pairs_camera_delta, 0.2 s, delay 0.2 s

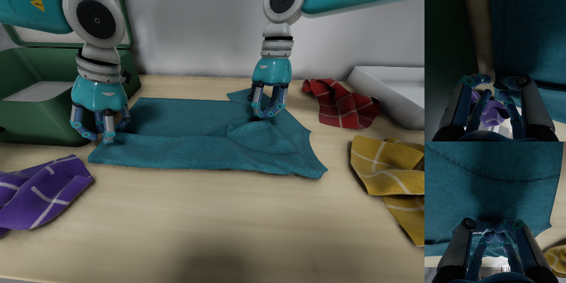R 129 -67 382, -2 86 51, 65 40 -65, 2, tips 0 -10 118, 6 0 116, 0 6 116, -8 0 117. L -240 -18 337, -34 77 55, 69 -19 70, 24, tips 0 19 123, 19 0 123, 0 -18 123, -19 0 123. Base. Head -8 45. Camera 1053, 0 -71 -71

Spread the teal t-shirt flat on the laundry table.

R: position x=+1 y=-11 z=-3 grip=+7 thumb thumb_x=+0 thumb_y=-4 thumb_z=+3 index index_x=+4 index_y=+0 index_z=+4 middle middle_x=+0 middle_y=+5 middle_z=+4 ring ring_x=-4 ring_y=+0 ring_z=+3 | L: position x=+4 y=-10 z=-4 grip=+4 thumb thumb_x=+0 thumb_y=+3 thumb_z=+0 index index_x=+3 index_y=+0 index_z=+0 middle middle_x=+0 middle_y=-4 middle_z=+0 ring ring_x=-4 ring_y=+0 ring_z=+0 | base forward=+0 left=+0 turn_left=+0.0
